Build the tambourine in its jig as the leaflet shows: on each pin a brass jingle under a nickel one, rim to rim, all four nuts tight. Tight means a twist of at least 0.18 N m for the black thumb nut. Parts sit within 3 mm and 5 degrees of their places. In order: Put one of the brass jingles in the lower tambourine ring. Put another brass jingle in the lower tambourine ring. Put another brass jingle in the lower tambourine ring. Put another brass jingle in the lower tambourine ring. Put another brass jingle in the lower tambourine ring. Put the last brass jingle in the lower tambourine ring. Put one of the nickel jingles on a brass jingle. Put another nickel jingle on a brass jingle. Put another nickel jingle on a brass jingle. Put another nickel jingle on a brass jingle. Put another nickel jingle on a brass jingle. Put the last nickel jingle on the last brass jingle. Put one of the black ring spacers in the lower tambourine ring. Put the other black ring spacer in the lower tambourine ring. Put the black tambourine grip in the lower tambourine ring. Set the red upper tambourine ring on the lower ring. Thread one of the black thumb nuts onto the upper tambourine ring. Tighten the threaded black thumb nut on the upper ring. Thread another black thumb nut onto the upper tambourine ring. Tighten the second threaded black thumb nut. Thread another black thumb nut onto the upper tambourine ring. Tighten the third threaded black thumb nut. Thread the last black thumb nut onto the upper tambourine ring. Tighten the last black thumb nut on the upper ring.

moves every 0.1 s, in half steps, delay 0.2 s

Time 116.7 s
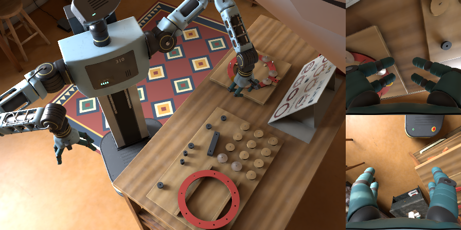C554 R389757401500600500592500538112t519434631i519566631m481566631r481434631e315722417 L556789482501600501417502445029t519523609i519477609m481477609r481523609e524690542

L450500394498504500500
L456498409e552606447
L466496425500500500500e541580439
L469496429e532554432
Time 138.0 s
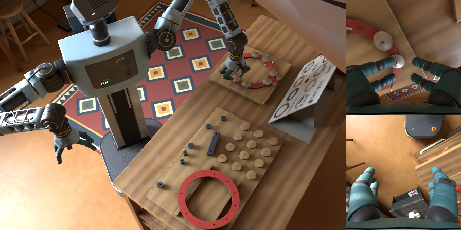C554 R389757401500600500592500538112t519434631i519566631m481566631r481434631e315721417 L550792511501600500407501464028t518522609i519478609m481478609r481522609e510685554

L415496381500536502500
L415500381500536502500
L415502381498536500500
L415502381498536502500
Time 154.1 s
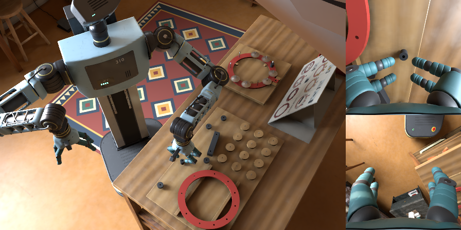C554 R389757401500600500592500538112t519434631i519566631m481566631r481434631e315722417 L489803414500600499416501555028t518522609i519478609m481479609r481522609e524758483

L499512504
L499524504
L499534504
L499534504
L499528504
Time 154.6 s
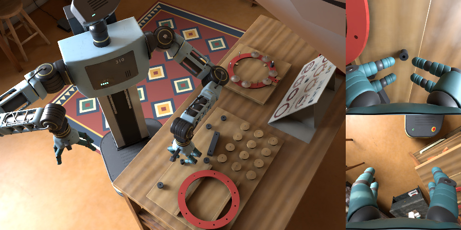C554 R389757401500600500592500538112t519434631i519566631m481566631r481434631e315722417 L489804414500600499416501554028t518522609i519478609m481479609r481522609e524758483

L499520504
hold
L500506502
hold
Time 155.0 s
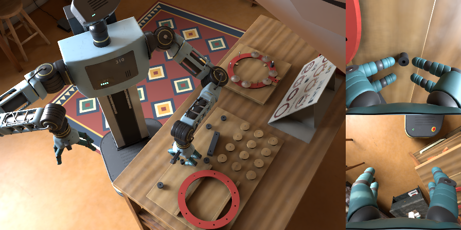C554 R389757401500600500592500538112t519434631i519566631m481566631r481434631e315722417 L489809414500600500416500555028t518522609i519478609m481479609r481522609e523760484

hold
hold
Lt500495500i500505500m500505500r500495500
hold
Lt500495500i500505500m500505500r500495500
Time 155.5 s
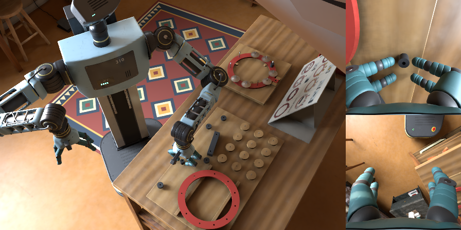C554 R389757401500600500592500538112t519434631i519566631m481566631r481434631e315722417 L489809414500600499416501555027t518522609i519478609m481479609r481522609e523760484

Lt500496500i500505500m500505500r500495500
Lt500499499i500502499m500502499r500498499
Lt500497499i500504498m500504498r500496498
L499496504
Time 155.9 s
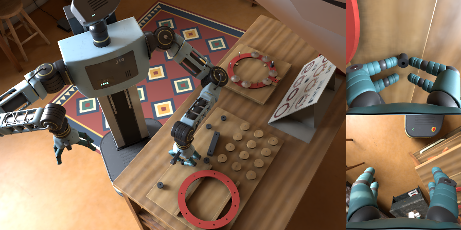C554 R389757401500600500592500538112t519434631i519566631m481566631r481434631e315722417 L489809414500600499416501555015t519515609i519484609m481485609r481515609e523760484

L499474504500498500500
L503446506500496500500t500498499i500504498m500502499r500498499
L515416520500490500500
L533398539500486500500t500497499i500504499m500502500e533452509
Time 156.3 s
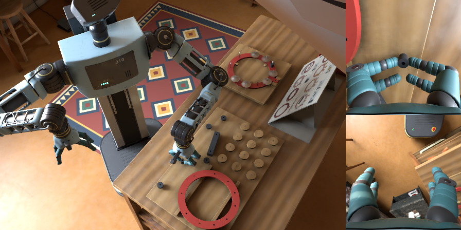C554 R389757401500600500592500538112t519434631i519566631m481566631r481434631e315722417 L489807414500600499416500554013t519514609i519485608m481488607r481513607e523760484

L558408564500482500500r500499500e551440541
L579428586500480500500e559438573
L595458604502480500500
L602480613502480500500t500498499i500503498m500499500r500501501
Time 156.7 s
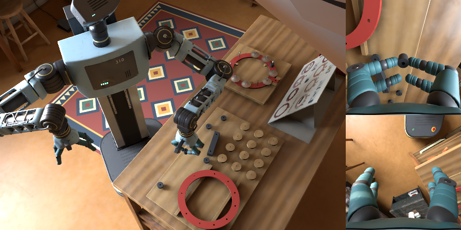C554 R388757400500600500592500538112t519434631i519566631m481566631r481434631e315722417 L494793419500600498412501548012t519514609i519485609m481489607r481511607e528754487

L605492617502480500500t500499499i500502499m500498501
L607498618502478500500r500502501
L607500618502478500500i500501499m500498501r500502501
L607500618502480500500t500499500i500502499r500501501
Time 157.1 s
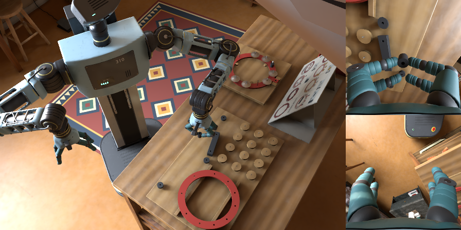C554 R389757401500600500592500538112t519434631i519566631m481566631r481434631e315722418 L509789436500600498408501538013t519514609i519485609m481489607r481512607e537744507

L607500618502480500500t500499499i500503498m500501500
L607500618502480498500t500498499i500504498m500501499r500498499
L605500617502480498500
L605498617500480498500m500501499
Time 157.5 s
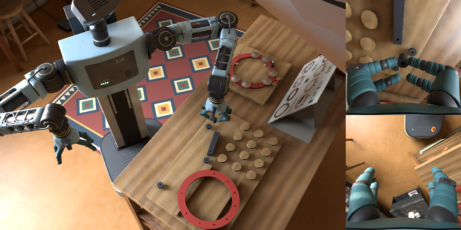C554 R389757401500600500592500538112t519434631i519566631m481566631r481434631e315722418 L526789454500600499404500528013t519514609i519485609m481488608r481513608e538727530

L605498617500480500500m500501500
L607498618500478500500
L605500617500478500500
L605500617500480498500i500503499m500499501r500501501
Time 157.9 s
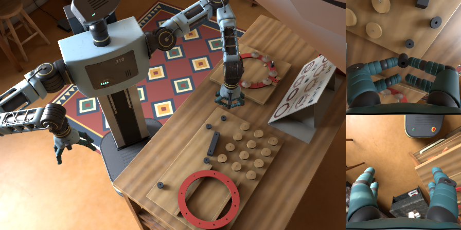C554 R389757401500600500592500538112t519434631i519566631m481566631r481434631e315722417 L542789471500600499401500517013t519514609i519485609m481489607r481511607e530707544

L605500617500480498500i500502499
L605500617502480498500t500499500
L603502617502480498500
L602506613502480498500
